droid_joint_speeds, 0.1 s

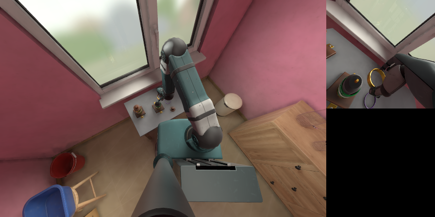R joints -25 60 124 -41 0, 452 202 153, 1 0 -100, 90 43 0, 36, tips 15 11 125, 15 81 126, 6 44 65. Torso joints 818. Camera -4 174 1023, 36 0 -93, 1 -100 0

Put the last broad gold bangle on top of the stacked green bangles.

[-0.27, 0.09, 0.15, -0.22, -0.01, 0.78, 0.000, 0.000, 0.000, 0.000, 0.000, 0.000, 0.000, 0.000, 0.000, 0.001]
